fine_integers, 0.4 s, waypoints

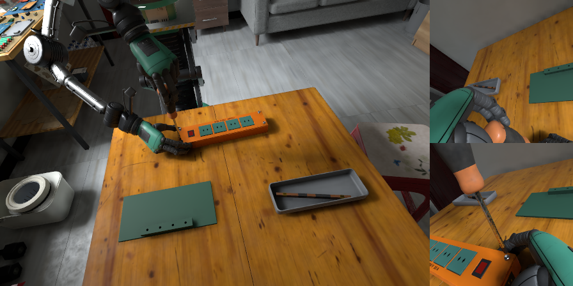R 475 31 705, -24 80 -55, 96 27 -1, 68, tips 15 7 124, 24 92 125, 6 90 125, -10 43 56, -22 42 51. L 508 26 902, -1 4 -100, -83 -56 -2, 24, tips 14 -27 124, 23 -65 125, 6 -67 126, -10 -43 56, -21 -38 54. Base. Camera 969 127 1237, -64 1 -77, 13 99 -10
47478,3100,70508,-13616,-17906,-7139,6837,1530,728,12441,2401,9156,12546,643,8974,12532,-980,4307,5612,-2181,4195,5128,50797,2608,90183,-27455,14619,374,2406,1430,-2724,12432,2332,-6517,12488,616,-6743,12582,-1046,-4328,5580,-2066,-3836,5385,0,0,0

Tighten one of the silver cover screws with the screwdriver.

47458,3130,70538,-13585,-17923,-7105,5368,1648,3621,12043,2277,7558,12534,644,7452,12321,-999,4253,5570,-2145,4195,5128,50881,2951,90239,-31067,2214,772,940,1687,-5439,11514,2160,-5357,12090,568,-5224,11985,-1065,-4341,5547,-1984,-3843,5397,-3,-4,0
